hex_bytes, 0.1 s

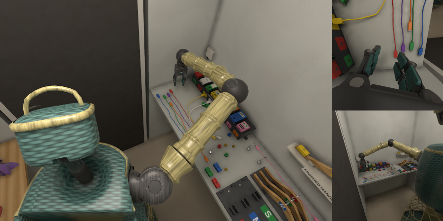R 159 1050 1012, 0 100 0, -100 0 -8, 46. Base. Camera 1180, 5 81 58, 100 -6 0

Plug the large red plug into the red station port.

7D88758617FB7F8724969800800800
